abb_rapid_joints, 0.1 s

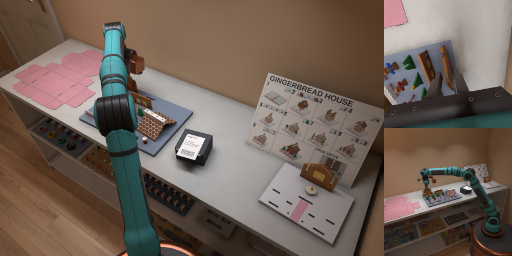R joints -26 27 69 0 84 134, 838 376 107, 0 0 -100, 95 -31 0, 28. Camera -227 -277 959, 66 21 -72, 25 -97 -5
MoveAbsJ [-25.8,27.0,69.1,0.0,83.8,133.8], vmax, fine, tool0;
g_MoveTo 28.1;

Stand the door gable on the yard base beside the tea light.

MoveAbsJ [-25.8,27.0,69.1,0.0,83.9,133.8], vmax, fine, tool0;
g_MoveTo 3.2;
